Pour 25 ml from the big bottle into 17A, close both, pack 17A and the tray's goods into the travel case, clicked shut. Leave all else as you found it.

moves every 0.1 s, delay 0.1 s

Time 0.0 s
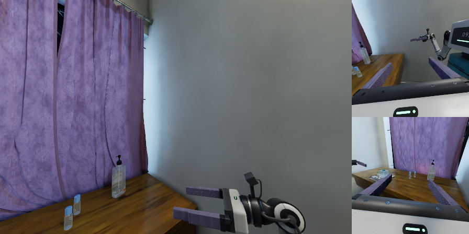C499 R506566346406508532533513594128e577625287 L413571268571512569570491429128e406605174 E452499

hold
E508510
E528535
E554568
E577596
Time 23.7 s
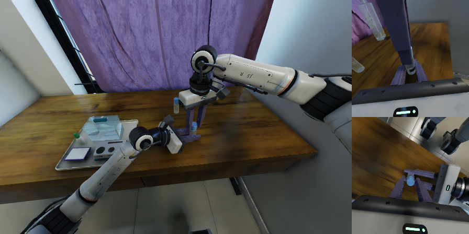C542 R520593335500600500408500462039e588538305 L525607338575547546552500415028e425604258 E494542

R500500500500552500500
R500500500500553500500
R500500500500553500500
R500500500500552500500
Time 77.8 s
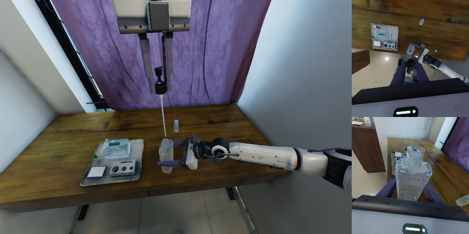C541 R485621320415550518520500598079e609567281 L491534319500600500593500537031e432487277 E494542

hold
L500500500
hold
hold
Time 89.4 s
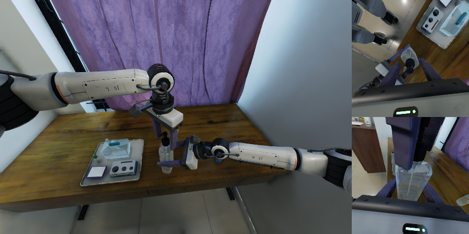C542 R482627323416550519522500598079e605573282 L489600322499600500426500568071e419530294 E494542

hold
hold
L500500500500498500500
L500500500500489500500
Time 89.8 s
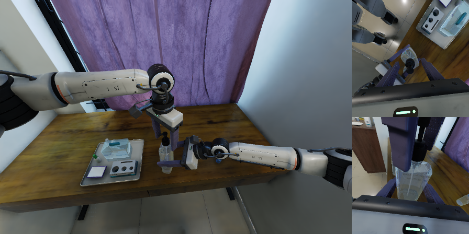C541 R485621320415550518520500598079e609567281 L492594319499600500425500566078e423524290 E494542

L500500500500477500500
L500500500500464500500
L500500500500454500500
L500500500500450500500
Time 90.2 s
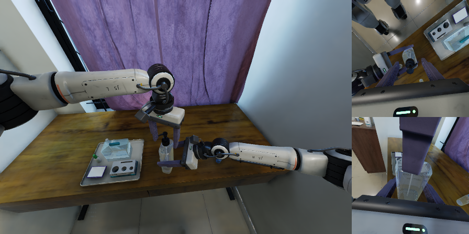C541 R485621320415550518520500598079e609567281 L491594319499600500404499529078e423524290 E494542

L500500500500449500500
L501500500500449500500
L501500500500449500500
L500500499501449500500e500493499
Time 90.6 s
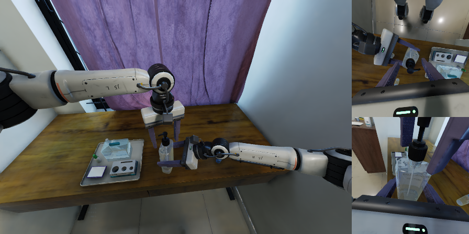C541 R485621320415550518520500598079e609567281 L492594319499600499417499444078e423522290 E494542

L499500500501449500500
L499500500500449500500
L500500500500449499500
L501500500500449499500
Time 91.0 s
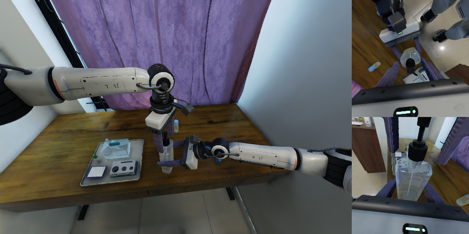C541 R485621320415550518520500598079e609567281 L491594319499600500471500404078e423520289 E494542

L500500500500449500500
L500500500500449500500e502492499
L500500500500449500500
L500500500500449500500
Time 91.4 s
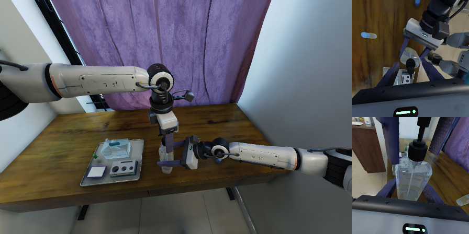C541 R485621320415550518520500598079e609567281 L492594319500600500556500417078e423517289 E494542

L500500500500448500500
L500500500500448500500
L500500500500449500500
L500500500500449500500
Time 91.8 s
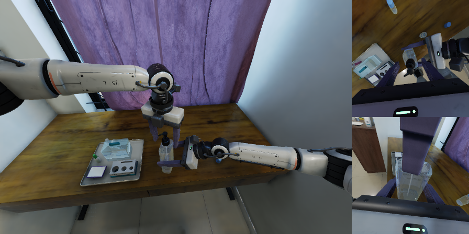C541 R485621320415550518520500598079e609567281 L492594319500600500596500472078e424516289 E494542

L500500500500449500500e502490498
L500500500500449500500
L500500500500449500500
L501500499500449500500
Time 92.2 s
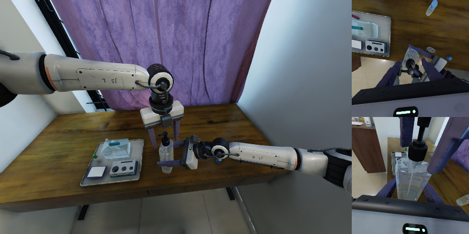C542 R482627323416550519522500597079e605573282 L489600322501600500588500547078e421518292 E494542

L500500500500449500500
L500499500500449500500
L500500500500451500500
L500500500500460500500
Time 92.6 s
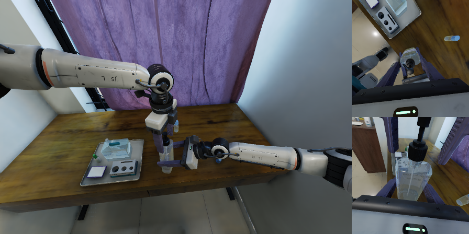C541 R485621320415550518520500598079e609567281 L492594319500600500528499596078e426509287 E494542

L500500500500472500460
L500500500500485500460
L500500500500495500460
hold
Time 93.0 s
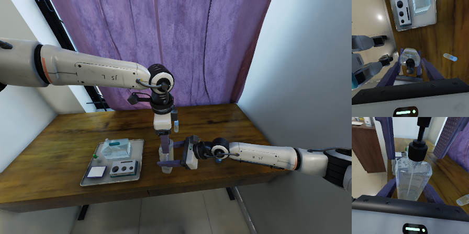C541 R485621320415550518520500598079e609567281 L492594319500600501491499600077e427506286 E494542

L500500500500501500460
L500500500500501500460
L500500500500500500463
hold
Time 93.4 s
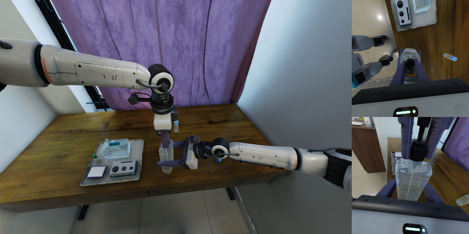C541 R485621320415550518521500598079e609567281 L492594319500600501492499600031e427507286 E494542

hold
hold
L500500500500511500500
L500500500500523500500
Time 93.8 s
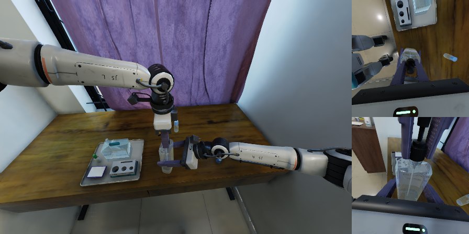C541 R485621320415550518520500598079e609567281 L492594319500600501494499600031e427507287 E494542

L500500500500536500500
L500500500500546500500
L500500500500550500500e498507502
L500500500500551500500
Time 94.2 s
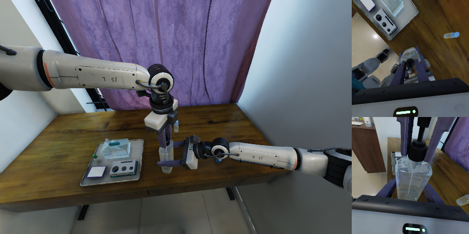C541 R485621320415550518521501598079e609567281 L492594319500600500559500580031e425510287 E494542

L500500500500551500500
L500500500500548500500
L500500500500536500500
L500500500500524500500
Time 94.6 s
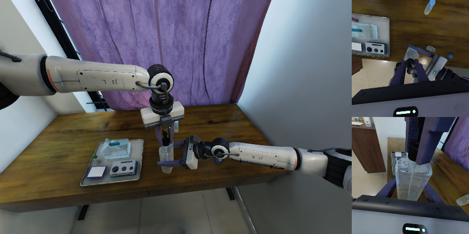C541 R485621320415550518521501598079e609567281 L492594319500600500596500530031e424513288 E494542

L500500500500518500500
L500500500500517500500
L500500500500517500500
L500500500500516500500
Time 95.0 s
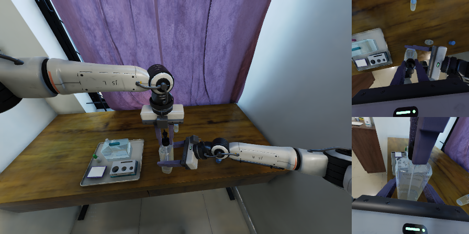C541 R485621320415550518521501598079e609567281 L492594319500600500600500501031e424514288 E494542

L500500500500516500500
L500500500500517500500
L500500500500517500500
L500500500500516500500
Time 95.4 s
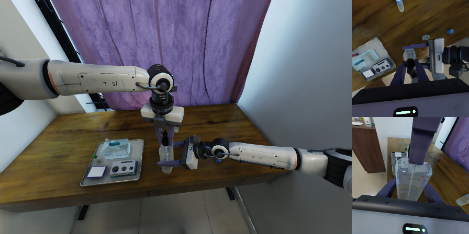C541 R485621320415550518521501598079e609567281 L492594319500600500597500475031e424516288 E494542

L500500500500516500500
L500500500500519500500
L500500500500531500500e500501500
L500500500500544500500
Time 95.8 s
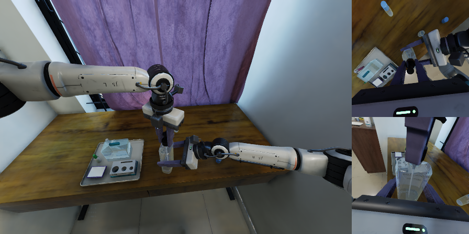C541 R485621320415550518521501598079e609567281 L492594319500600500580500441031e423517289 E494542

L500500500500550500500
L500500500500549500500
L500500500500536500500
L500500500499523500500
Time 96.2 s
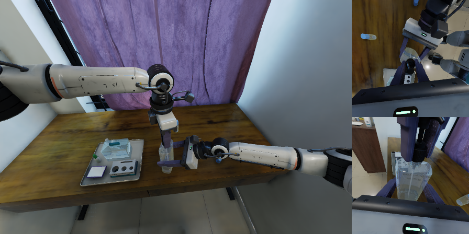C541 R485621320415550518521500598079e609567281 L492594319500600500530500405031e423518289 E494542

L500500500499518500500
L500500500500517500500
L500500500500517500500
L500500500500519500500
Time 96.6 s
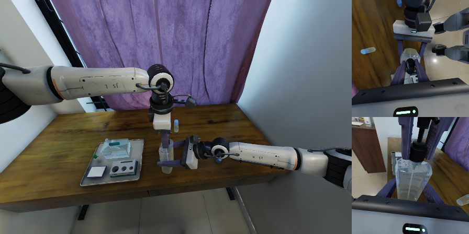C542 R482627323416550519522501597079e605573282 L489600322500600500500500400031e419525293 E494542

L500500500500531500500
L500500500500544500500
L500500500500550500500e502501501
L500500500500551500500
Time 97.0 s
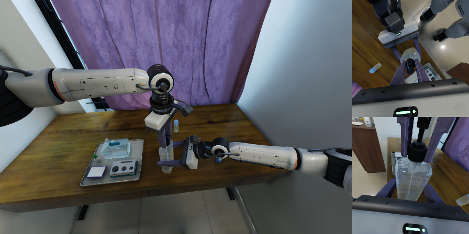C541 R485621320415550518521500598079e609567281 L492594319500600500450500413031e423521289 E494542

L500500500500551500500
L500500500500550500500
L500500500500547500500
L500500500500543501500
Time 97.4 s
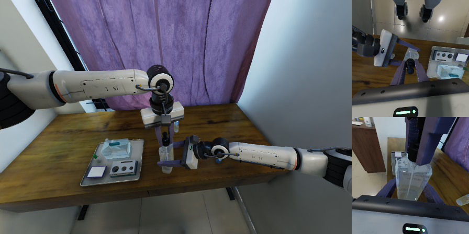C541 R485621320415550518521500598079e609567281 L492594319500600500404500473031e422523289 E494542

L500500500500535501500
L500500500500526500500
L500500500500521500500
L500500500500520500500
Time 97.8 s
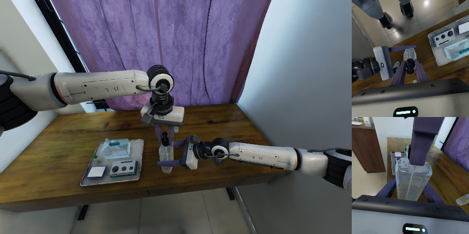C542 R482627324416550520523500597079e605573281 L489600322500600501403500522031e419530294 E494542

L500500500500520500500
L500500499500521500500
L499500499500521501500
L499500499499521501500
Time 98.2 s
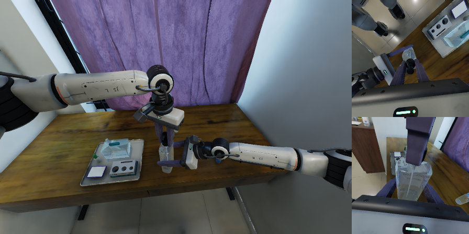C541 R485621321416550520523500597079e609568280 L492595319500600501412500547031e422525290 E494542

R500500500500500500500 L500500501500494500500
L500500501
hold
hold
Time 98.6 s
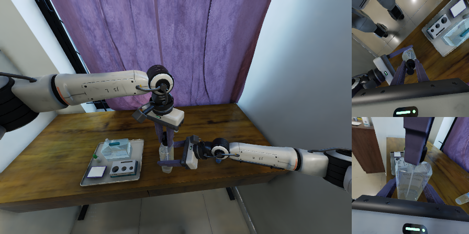C541 R485621321415550519522500598079e609568280 L492595319500600500412500547031e422525290 E494542

hold
hold
L500500501500498500540
L500500501500498500540
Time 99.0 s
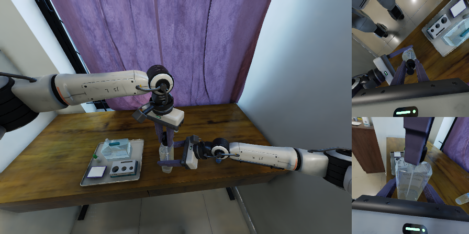C541 R485621321415550519522500598079e609567280 L492595319500600500412500547031e422525290 E494542

L501500501501498500540
L501500501501498500540
L500500501500499500540
L500500500500499500531
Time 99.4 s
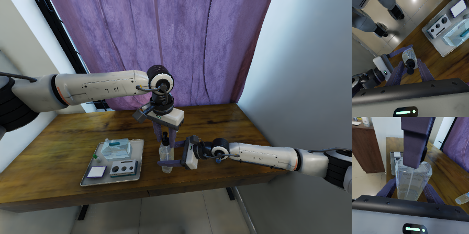C541 R485621321416550519523500597079e609568280 L492595319500600501412500547058e422525290 E494542

hold
hold
hold
hold
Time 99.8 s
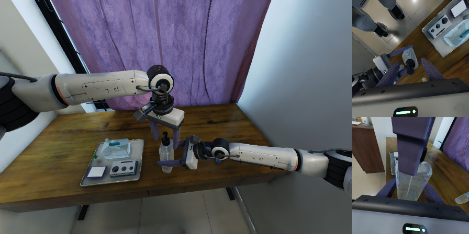C542 R482627324416550521524500597079e605574281 L489600322500600501412500548078e419531294 E494542

hold
hold
hold
hold
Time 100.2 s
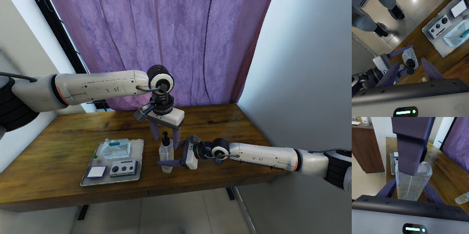C542 R482627324416550521524500597079e606574281 L489600322500600501412500548078e419531294 E494542

hold
hold
hold
hold
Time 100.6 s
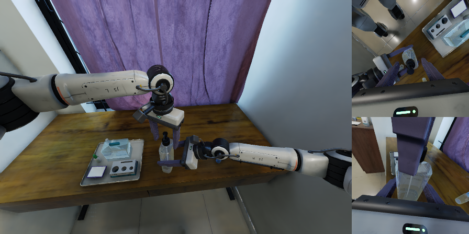C541 R485621321416550519523500597079e609568280 L492594319500600501411500546078e422525290 E494542

hold
hold
hold
hold
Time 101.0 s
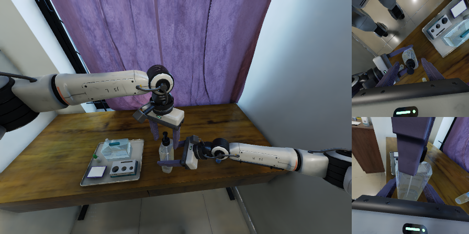C542 R482627324416550521524500597079e605574281 L489600322500600501412500547078e419531294 E494542

hold
hold
hold
hold
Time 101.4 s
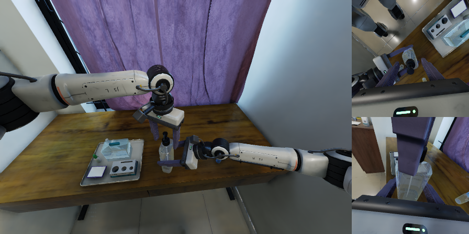C541 R485621321416550520523500597079e609568280 L492595319500600501411500546078e422525290 E494542

hold
hold
hold
hold
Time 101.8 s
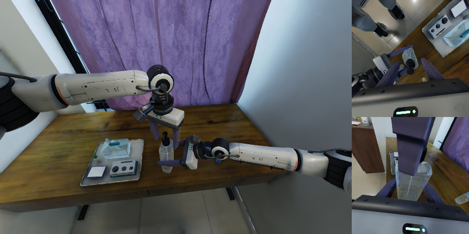C542 R482627324416550521524500597079e605574281 L489600322500600501412500548078e419531294 E494542

hold
hold
hold
hold
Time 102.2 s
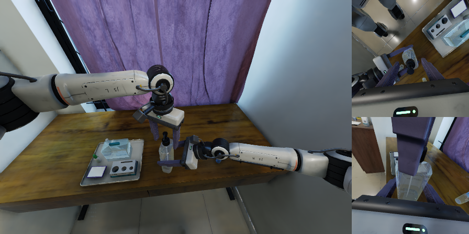C542 R482627324416550521524500597079e605574281 L489600322500600501412500548078e419531294 E494542

hold
hold
hold
hold
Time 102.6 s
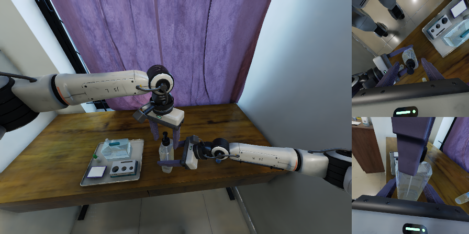C542 R482627324416550521524500597079e605574281 L489600322500600501412500548078e419531294 E494542

hold
hold
hold
hold
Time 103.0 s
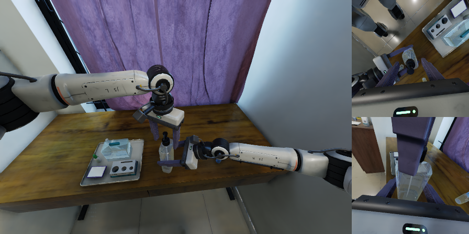C541 R485621321416550520523500597079e609568280 L492595319500600501411500546078e422525290 E494542

hold
hold
hold
hold
